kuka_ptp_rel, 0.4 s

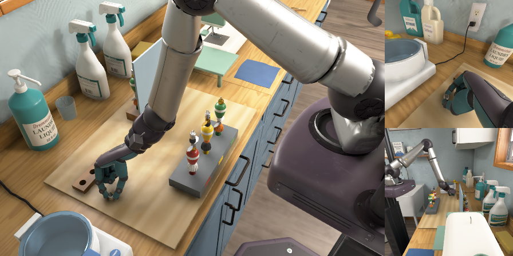R joints -31 59 -9 105 -54 -40 69, 465 319 906, -25 43 -87, 87 50 0, 2, tips 15 33 124, 16 58 125, 6 43 72, -10 40 63, -21 39 57. Torso joints 815. Base. Camera 11 580 1608, 43 -57 -70, -79 -61 0

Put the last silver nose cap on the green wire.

PTP_REL {A1 2.95, A2 -8.58, A3 -3.30, A4 9.32, A5 -3.51, A6 -2.52, A7 1.05}
GRIP(0.0)
SET_thumb({thumb_x -0.1, thumb_y -1.5, thumb_z 0.9})
SET_index({index_x 1.1, index_y -1.2, index_z 0.7})
SET_middle({middle_x 0.1, middle_y 0.3, middle_z -2.3})
SET_ring({ring_x 0.1, ring_y -0.1, ring_z -2.5})
SET_little({little_x -0.3, little_y 1.1, little_z -2.0})
